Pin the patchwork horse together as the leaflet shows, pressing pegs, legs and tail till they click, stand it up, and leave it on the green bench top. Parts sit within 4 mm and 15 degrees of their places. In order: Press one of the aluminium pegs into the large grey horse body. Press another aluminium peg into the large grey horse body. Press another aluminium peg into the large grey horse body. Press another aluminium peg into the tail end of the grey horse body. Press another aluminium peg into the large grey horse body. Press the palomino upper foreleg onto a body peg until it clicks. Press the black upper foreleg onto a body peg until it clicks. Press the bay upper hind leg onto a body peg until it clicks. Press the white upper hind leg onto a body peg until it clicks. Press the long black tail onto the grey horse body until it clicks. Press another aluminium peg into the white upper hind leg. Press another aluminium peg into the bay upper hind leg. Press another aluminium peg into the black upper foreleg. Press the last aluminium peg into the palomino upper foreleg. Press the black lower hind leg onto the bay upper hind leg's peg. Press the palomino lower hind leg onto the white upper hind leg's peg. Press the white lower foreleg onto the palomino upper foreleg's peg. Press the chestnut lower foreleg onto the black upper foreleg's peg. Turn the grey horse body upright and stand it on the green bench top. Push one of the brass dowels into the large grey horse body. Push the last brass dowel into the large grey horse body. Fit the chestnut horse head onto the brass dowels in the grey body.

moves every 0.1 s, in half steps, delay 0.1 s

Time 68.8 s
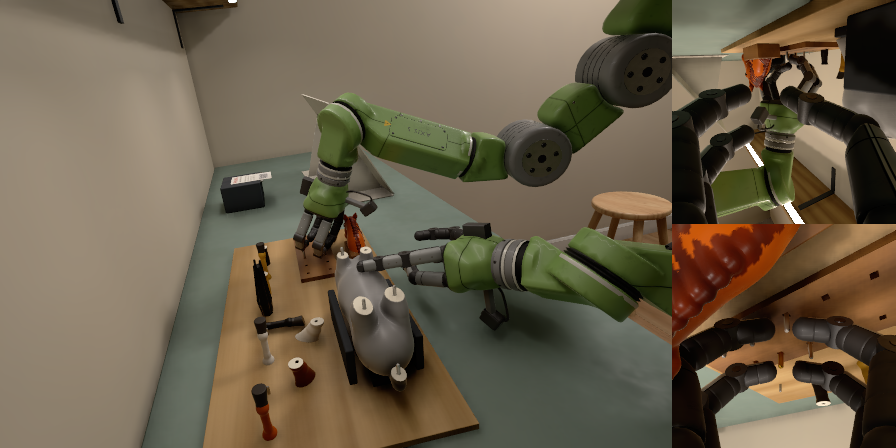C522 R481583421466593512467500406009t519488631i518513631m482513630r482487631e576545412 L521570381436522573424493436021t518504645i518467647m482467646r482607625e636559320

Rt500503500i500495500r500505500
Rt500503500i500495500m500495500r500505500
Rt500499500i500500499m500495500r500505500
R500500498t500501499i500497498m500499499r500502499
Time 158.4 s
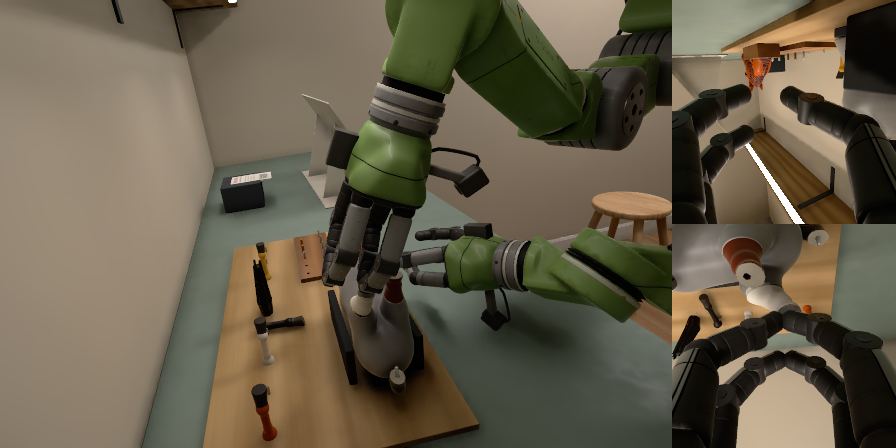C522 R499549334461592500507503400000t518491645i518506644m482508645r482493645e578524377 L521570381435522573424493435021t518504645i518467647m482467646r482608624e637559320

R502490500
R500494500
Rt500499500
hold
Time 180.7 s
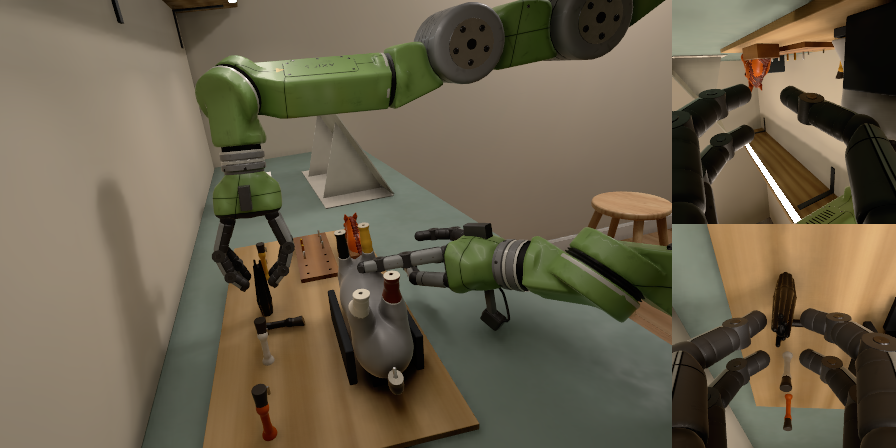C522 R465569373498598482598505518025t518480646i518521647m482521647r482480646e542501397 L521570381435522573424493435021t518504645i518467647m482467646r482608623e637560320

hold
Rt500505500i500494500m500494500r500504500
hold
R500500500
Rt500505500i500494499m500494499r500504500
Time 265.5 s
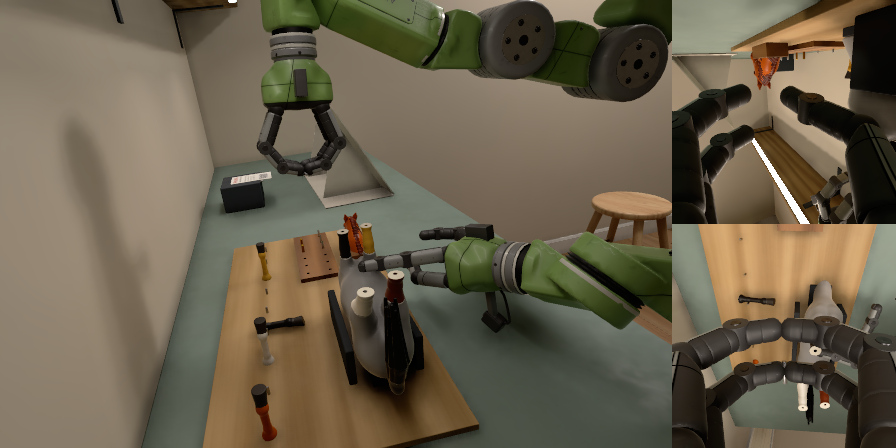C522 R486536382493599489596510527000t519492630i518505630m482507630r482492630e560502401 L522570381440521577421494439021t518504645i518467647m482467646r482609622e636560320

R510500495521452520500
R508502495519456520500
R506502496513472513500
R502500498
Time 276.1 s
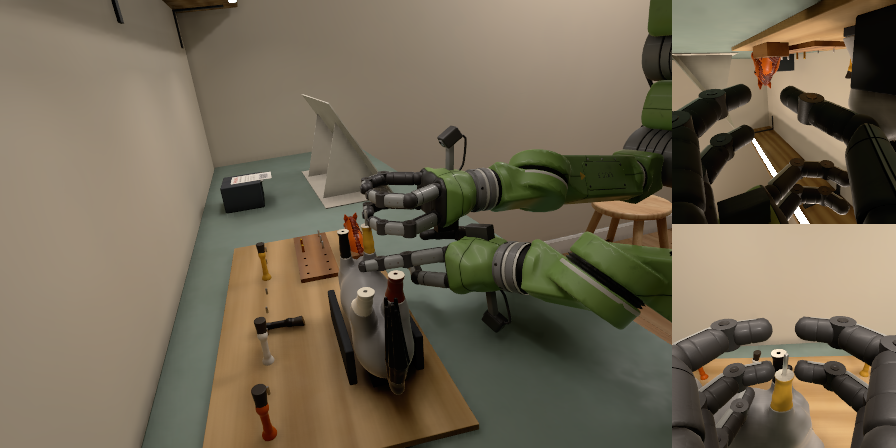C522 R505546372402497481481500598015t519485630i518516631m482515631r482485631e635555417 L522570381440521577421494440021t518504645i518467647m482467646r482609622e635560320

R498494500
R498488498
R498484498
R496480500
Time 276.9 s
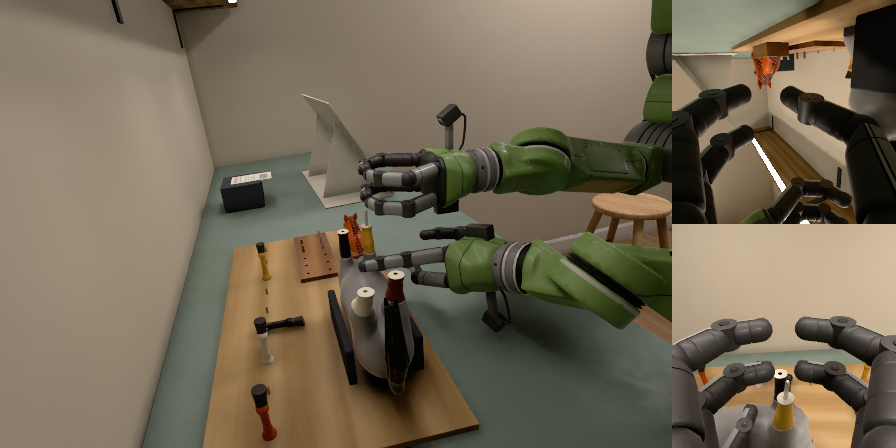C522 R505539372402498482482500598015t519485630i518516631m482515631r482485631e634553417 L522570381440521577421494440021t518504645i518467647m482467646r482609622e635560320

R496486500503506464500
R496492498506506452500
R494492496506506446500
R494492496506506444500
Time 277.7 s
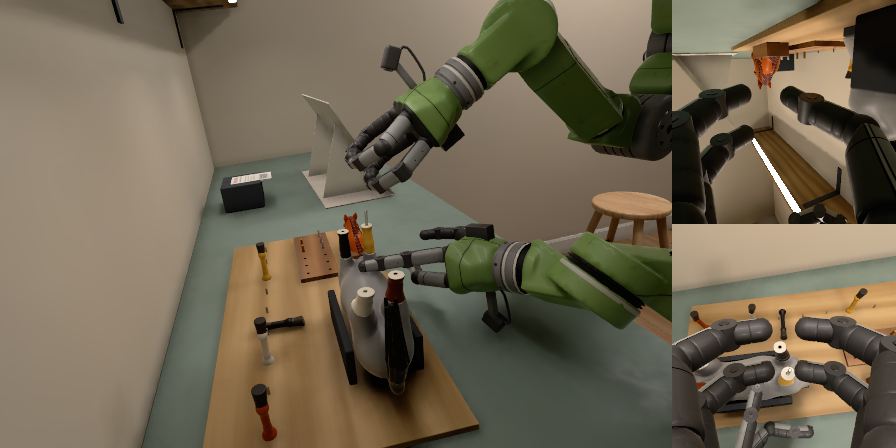C522 R504535372422562493492502600015t519485630i518516631m482515631r482485631e613538407 L522570381440521577421494440021t518504645i518467647m482467646r482609622e635560320

R496494498504510444500e403436460
R496494498500514448500e409446465 Le500500500
R494496498494522455500
R494498498489532463500e437456479
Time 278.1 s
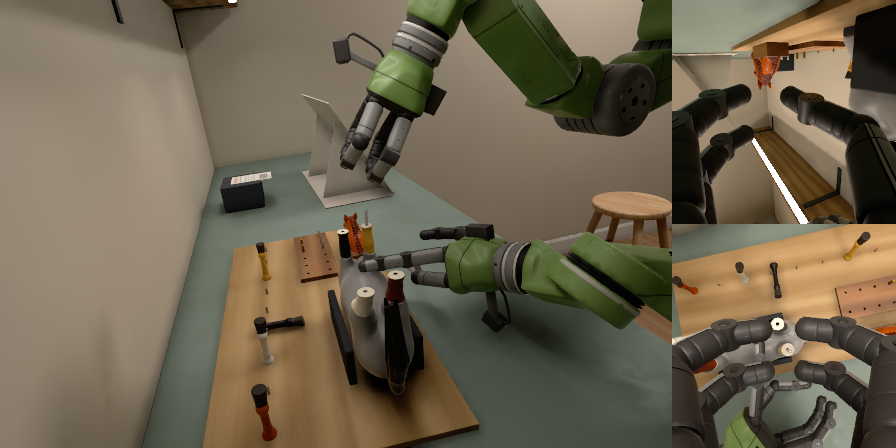C522 R504534372451587499502502600015t519485630i518516631m482515631r482485631e594525399 L522570381440521577421494439021t518504645i518467647m482467646r482609622e635560320

R496498500486540471500
R496502500484546477500
R496502500483550481500
R496502500483550481500
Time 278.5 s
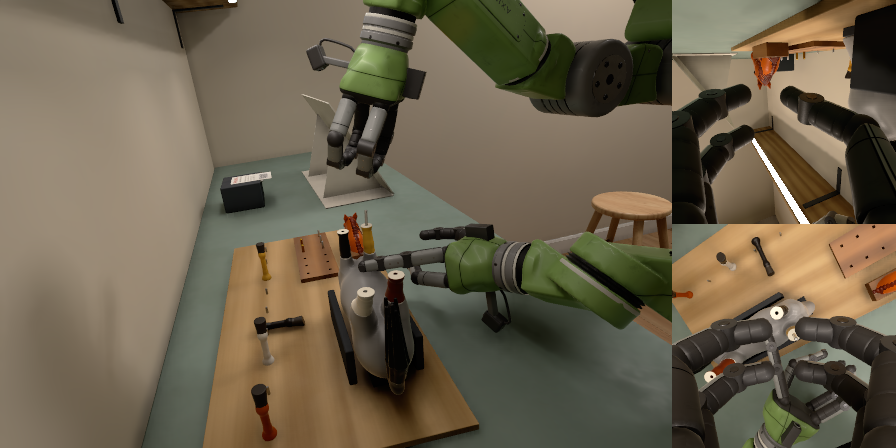C522 R503534372471596501538510592015t519485630i518516631m482515631r482485631e581515395 L522570381440521577421494439021t518504645i518467647m482467646r482609622e636560320

R496500500483550481500
R494500502483550481500e476468502 Le498500500
R494500502483548483500
R496500502483548483500e481470507 Le498500500
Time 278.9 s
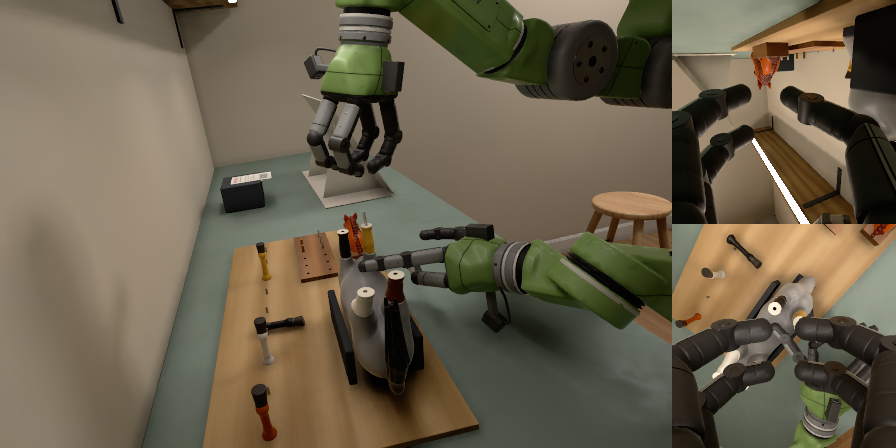C522 R503534371484599498567513573015t519485630i518516631m482515631r482485631e577510395 L522570381440521577421494439021t518504645i518467647m482467646r482609622e636560320

R496502502483550481500
R494500502483550481500e483472511 Le500502500
R496502502483550483500
R496500502483550483500e491484513 Le500500500
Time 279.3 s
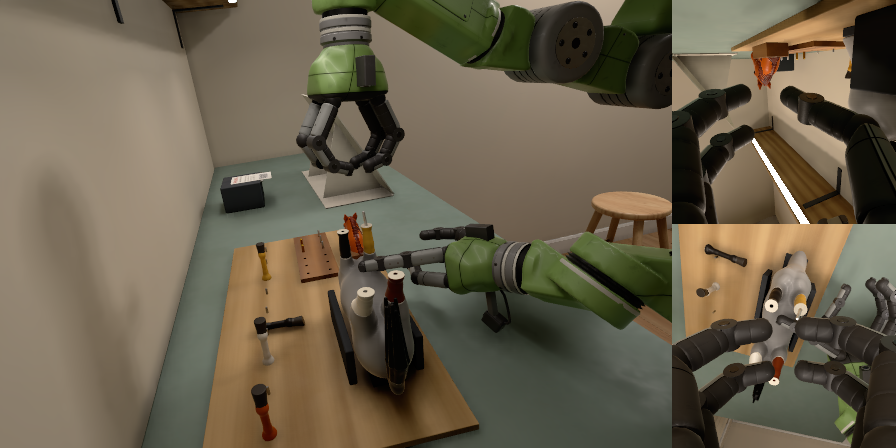C522 R502534371495599490590509542015t519485630i518516631m482515631r482485631e573504397 L522570381440521577421494439021t518504645i518467647m482467646r482609622e636560320

R496502502483550485500e493490513
R498504502487552489500e503502512
R500508500489552493500
R498510500490554499500
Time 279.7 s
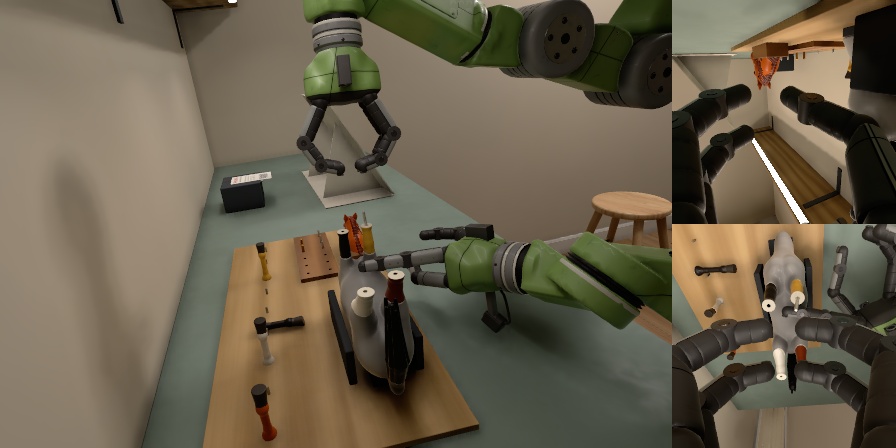C522 R502535372499598480600502504015t519485630i518516631m482515631r482485631e571503399 L522570381440521577421494439021t518504645i518467647m482467646r482609622e636560320

R498512500494556502500e520538506
R498512500496556504500e524536502 Le498498500
R498512500494554504500
R498514500494554504500
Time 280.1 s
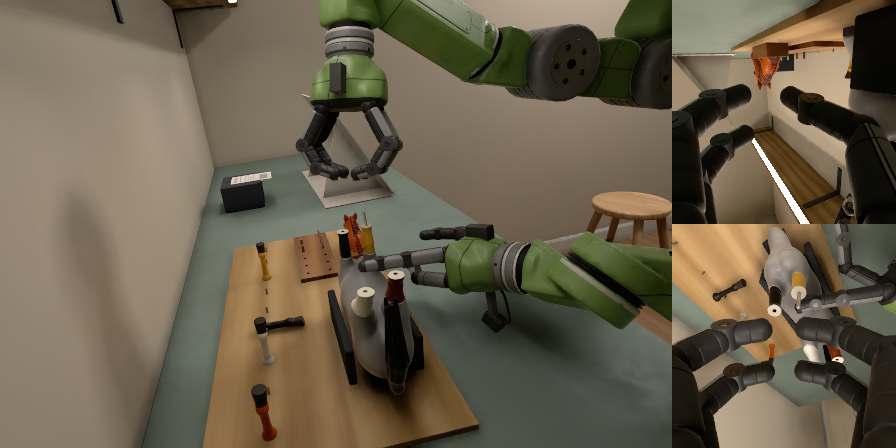C522 R501537372488597477593503463015t519485630i518516631m482515631r482485631e575511400 L522570381440521577421494439021t518504645i518467647m482467646r482609622e636560320

R500514498496556504500
R498514498496556504500
R498514498494556504500
R498512500494556504500
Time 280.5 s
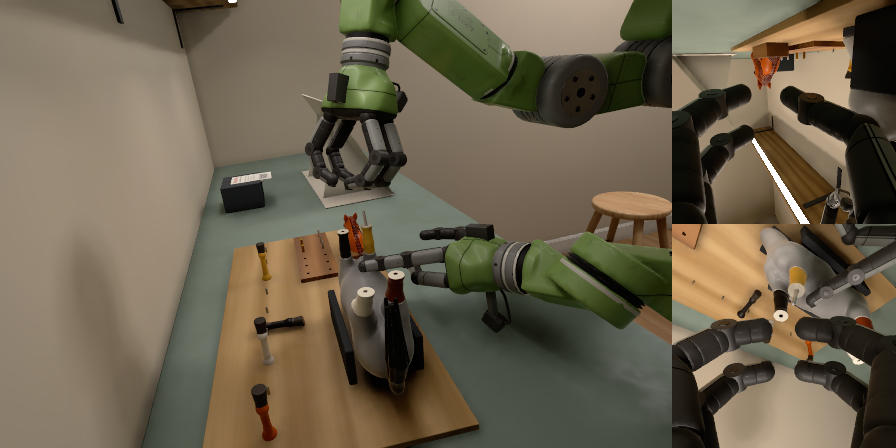C522 R501540371476595481570503429015t519485630i518516631m482515631r482485631e578520400 L522570381440521577421494439021t518504645i518467647m482467646r482609622e636560320

R498514498496556504500
R498514498496556504500
R498514498494552504500
R498516500496540502500
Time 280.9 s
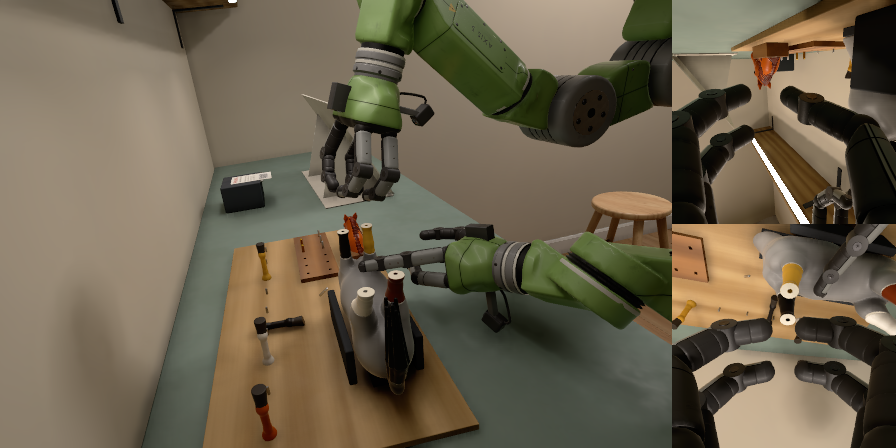C522 R501542371467594489535501407015t519485630i518516631m482515631r482485631e581527398 L522570381440521577421494439021t518504645i518467647m482467646r482609622e636560320

R498520500498526500500
R498522500498514500500
R498522500
R498516500
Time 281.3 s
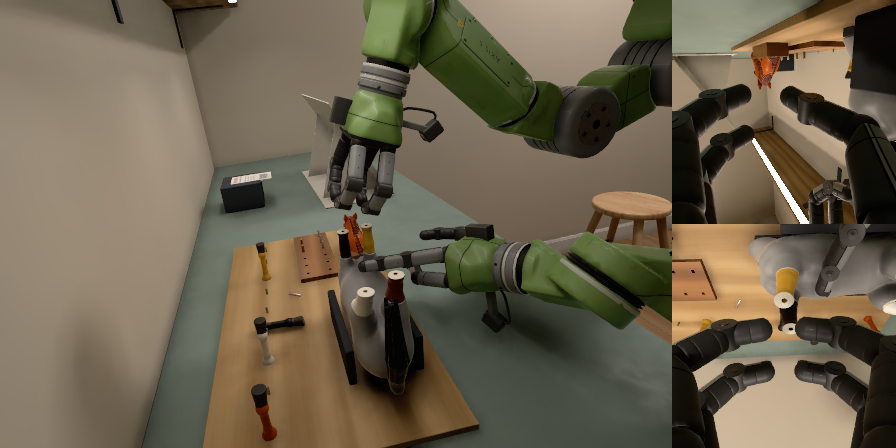C522 R500547372465593493519500402015t519485630i518516631m482515631r482485631e582531397 L522570381440521577421494440021t518504645i518467647m482467646r482609622e636560320

R500510500
R500504500
hold
R498502500
hold
R498498500
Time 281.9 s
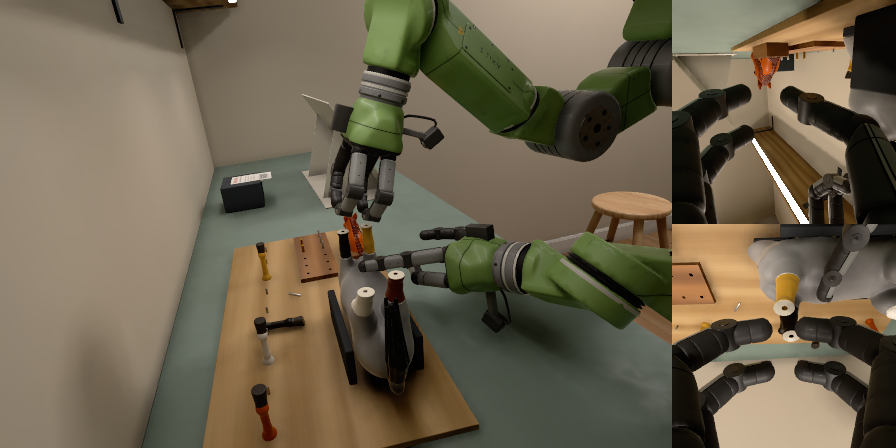C522 R500548372465593493519500402015t519485630i518516631m482515631r482485631e583532397 L522570381440521577421494439021t518504645i518467647m482467646r482609622e636560320

R500482500
R498468504500502500500
R492474521500510500500
R485492543502518500500
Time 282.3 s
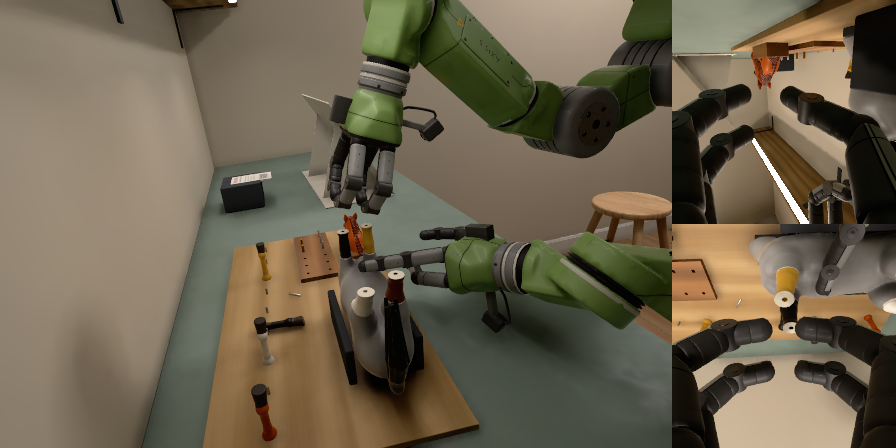C522 R500545372465593493518499402015t519485630i518516631m482515631r482485631e582530397 L522570381440521577421494439021t518504645i518467647m482467646r482609622e636560320

R475514564500528500500
R470530580500536500500
R469536586500538500500
R469538588502538500500
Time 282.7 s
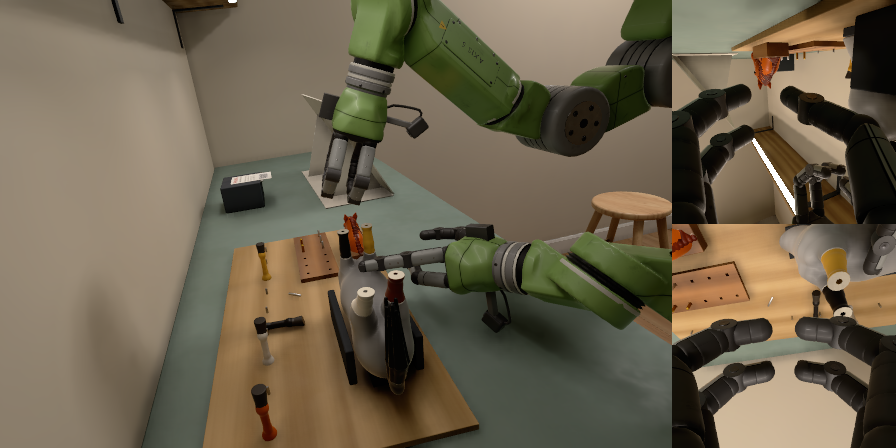C522 R496547385464593500499500400015t519485630i518516631m482515631r482485631e580531400 L522570381440521577421494440021t518504645i518467647m482467646r482609622e635560320

R467538586502538500500
R467538586500540500500e484508523
R469538586500540500500e486504523
R469538586502538500500
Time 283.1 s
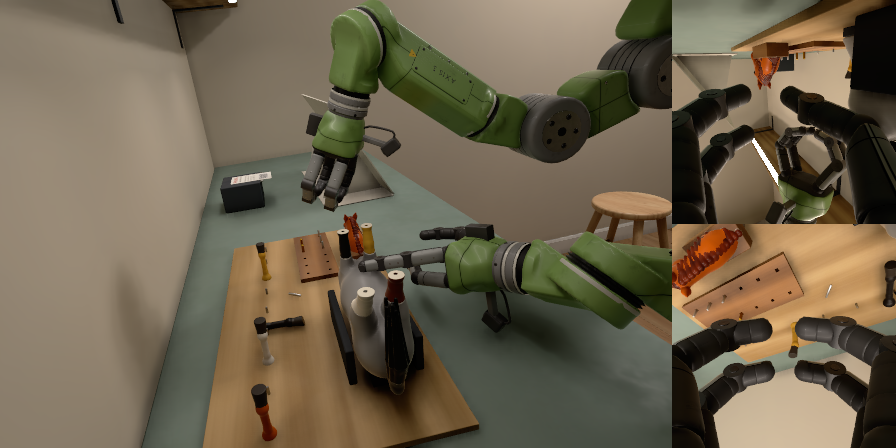C522 R489555404466594510470500404015t519485630i518516631m482515631r482485631e577533405 L522570381440521577421494439021t518504645i518467647m482467646r482609622e636560320

R469538586502538500500
R469540582500536502500
R475554566500530502500
R482566549502522500500
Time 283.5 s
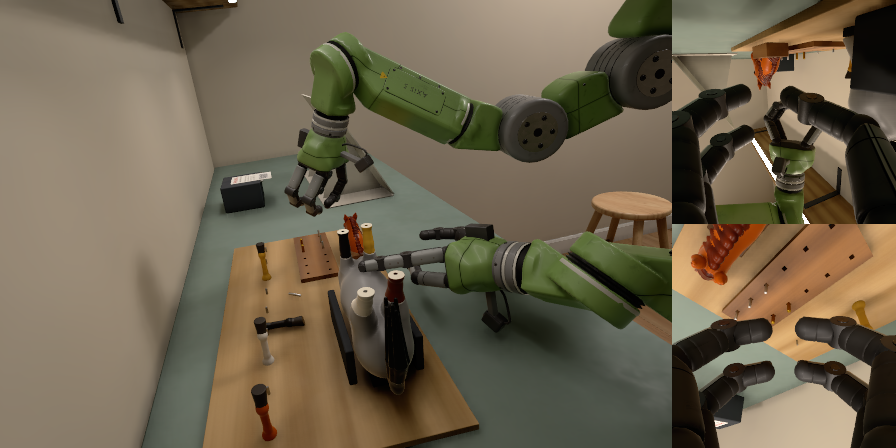C522 R482563423470594519445500417015t519485630i518516631m482515631r482485631e572534411 L522570381440521577421494439021t518504645i518467647m482467646r482609622e636560320

R490570525502512500500
R498568506
R500554498
R500538498
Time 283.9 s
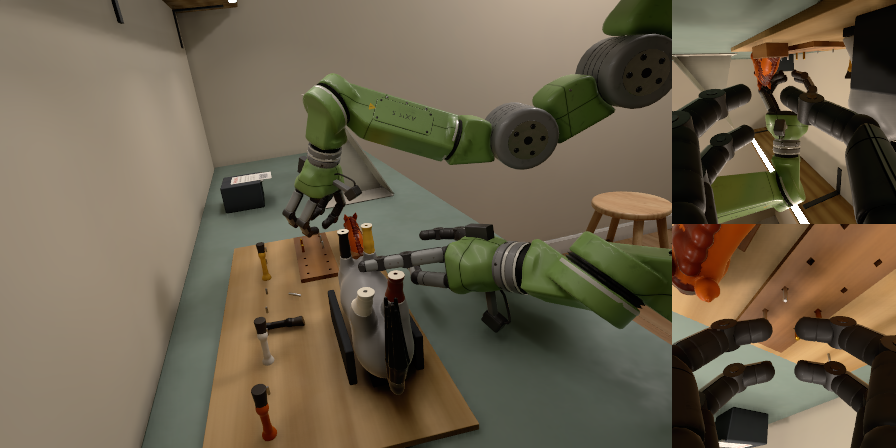C522 R480577430473594523436500423015t519485630i518516631m482515631r482485631e571538412 L522570381440521577421494439021t518504645i518467647m482467646r482609622e636560320

R498522498500500502500
R500514498
hold
hold
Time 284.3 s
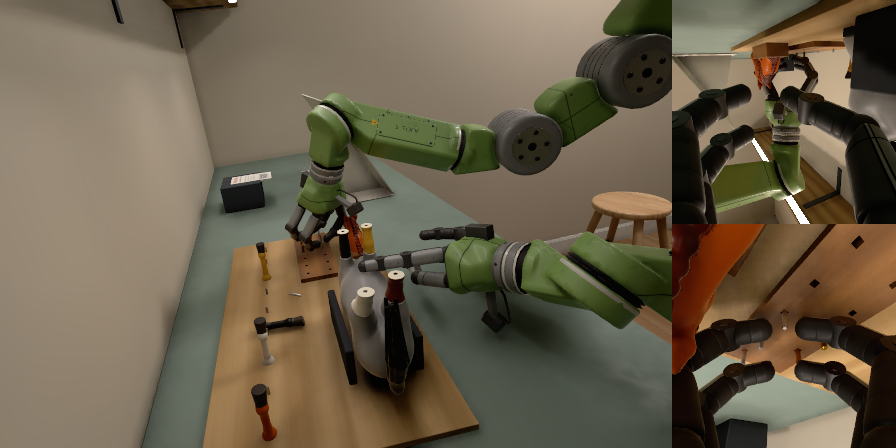C522 R480584430472593523436500423015t519485630i518516631m482515631r482485631e573540412 L522570381440521577421494439021t518504645i518467647m482467646r482609622e636560320

hold
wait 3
R500498498
hold
hold
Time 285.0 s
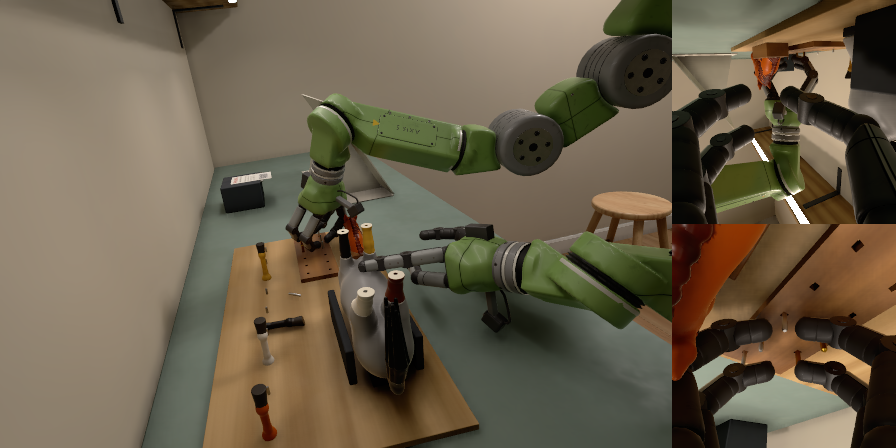C522 R480583430472593523436500423015t519485630i518516631m482515631r482485631e573540412 L522570381440521577421494439021t518504645i518467647m482467646r482609622e636560320

hold
Rt500506501i500495500m500495500r500505500
R498502498
Rt500505500i500495500m500495500r500505500
Rt500504500i500494500m500495500r500505500
Rt500503500i500494500m500495500r500505500
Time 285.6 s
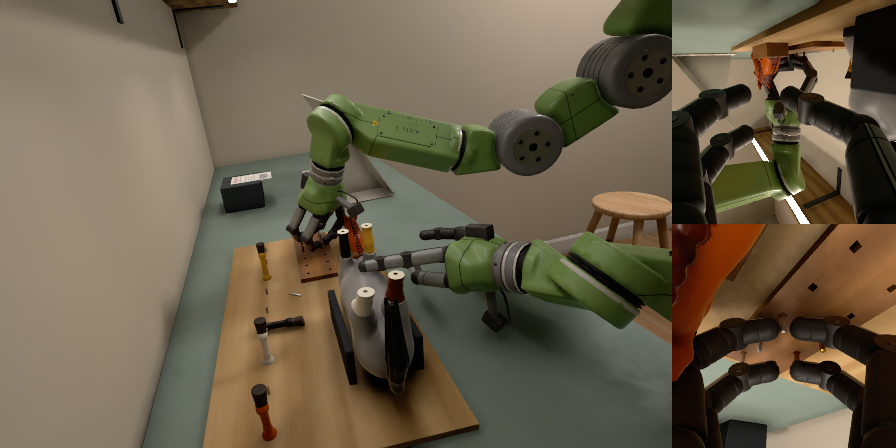C522 R480583429472593523436500423005t519490631i518511631m482511631r482489631e573540412 L522570381440521577421494439021t518504645i518467647m482467646r482609622e636560320

Rt500503500i500494500m500495500r500505500
Rt500500499i500497498m500498499r500502499
Rt500504496i500492494m500494495r500506495
Rt500508494i500487491m500489492r500511492
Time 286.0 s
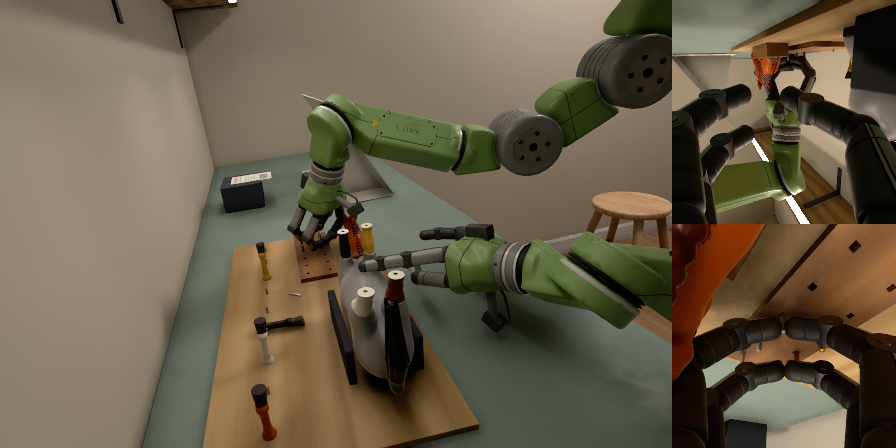C522 R480583429472593523436500423001t519492632i518508632m482507631r482493631e573540412 L522570381440521577421494439021t518504645i518467647m482467646r482609622e636560320

Rt500509493i500487490m500488491r500512491
Rt500509494i500486491m500488492r500512492
Rm500488493
R500496500t500509495i500486492
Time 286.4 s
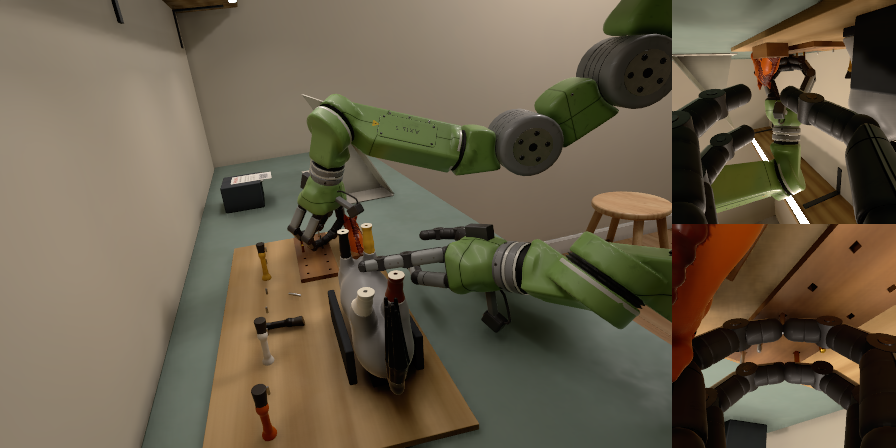C522 R480583429472593523436500423000t519492630i518507630m482506629r482494629e573540412 L522570381440521577421494439021t518504645i518467647m482467646r482609622e636560320

R500490500
R500480500
R498474498
R498474498
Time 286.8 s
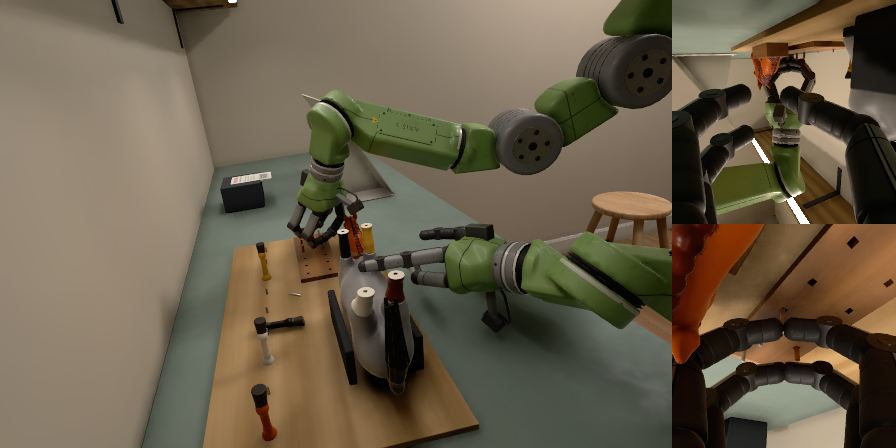C522 R480581429472593523436500423000t519493630i518507631m482506629r482494629e572539412 L522570381440521577421494439021t518504645i518467647m482467646r482609622e636560320

R500478498
R500486500
hold
hold
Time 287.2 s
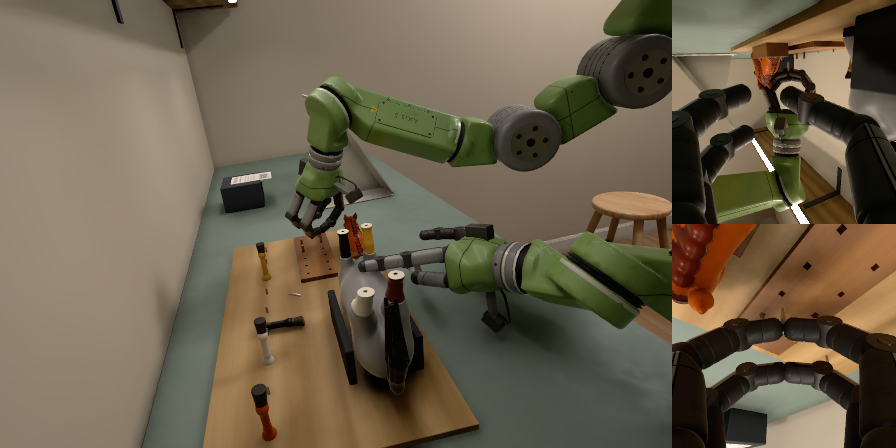C522 R480576429472593523436500423000t519493630i518507631m482506629r482494629e572538412 L522570381440521577421494439021t518504645i518467647m482467646r482609622e636560320

hold
R500482498
R500460498
R498440498
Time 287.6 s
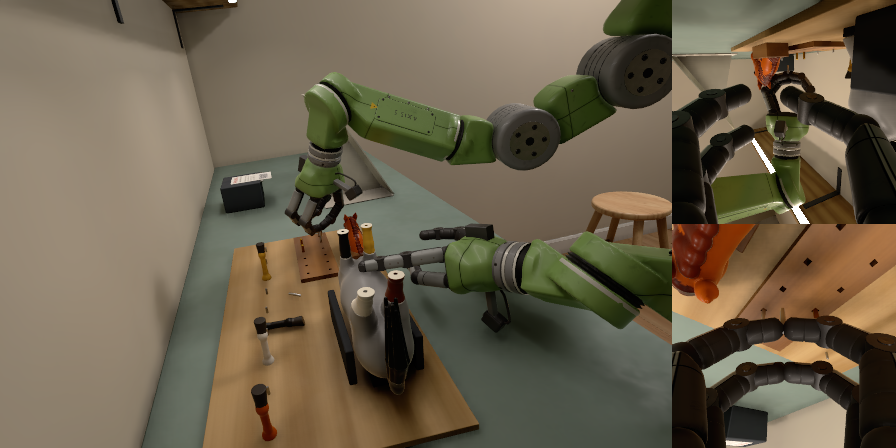C522 R480574429472593523436500423000t519493630i518507631m482506629r482494629e571537412 L522570381440521577421494439021t518504645i518467647m482467646r482609622e636560320

R500430494500498500500
R504430476500494500500
R508438454500490498500
R512452429500486498500
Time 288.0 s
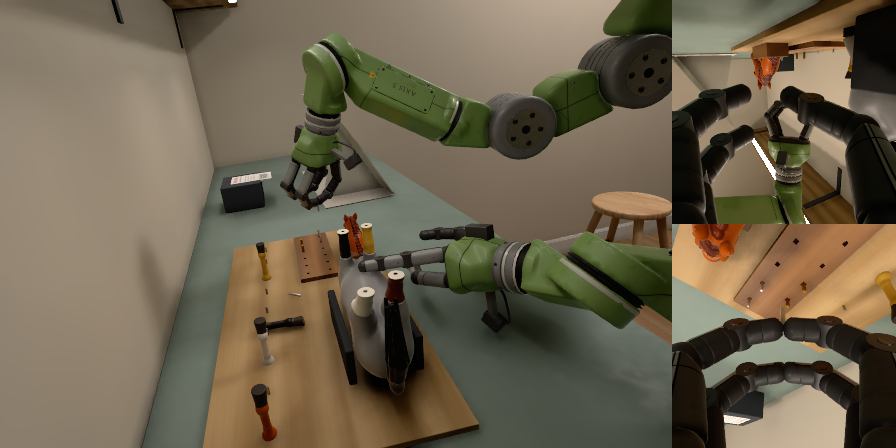C522 R481560426471593522439499421000t519493630i518507631m482506629r482494629e569533412 L522570381440521577421494439021t518504645i518467647m482467646r482609622e636560320

R515466411500482498500
R518474403500480500500
R518474401500480500500
R518476401500480498500
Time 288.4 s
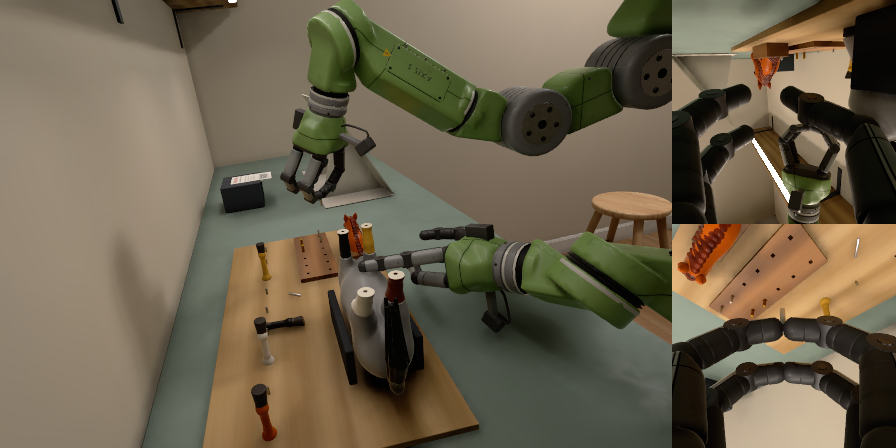C522 R484552407468593518450500414000t519493630i518507631m482506629r482494629e570530405 L522570381440521577421494439021t518504645i518467647m482467646r482609622e636560320

R516476403500480498500
R516476403500480500500
R518476401500478500500e509480465 Le502500500
R518474401498478500500
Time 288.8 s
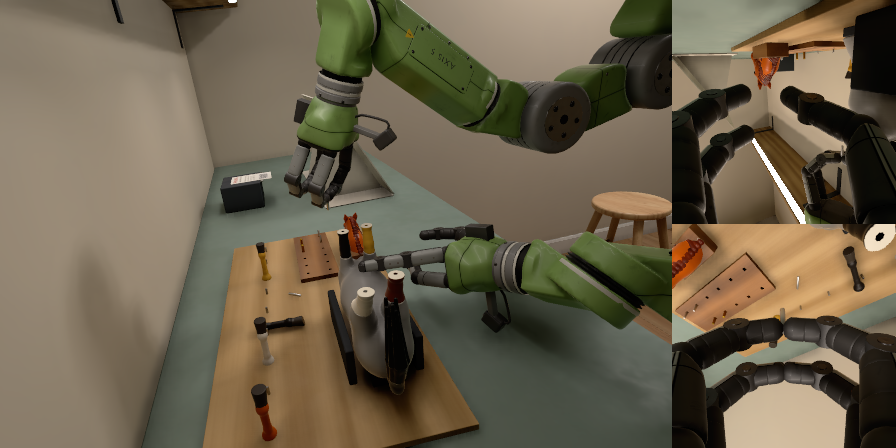C522 R488546386466593514463500407000t519493630i518507631m482506629r482494629e572528397 L522570381440521577421494439021t518504645i518467647m482467646r482609622e636560320

R518474403498480500500
R518476403500480500500
R518476403500480498500
R516476403498480498500
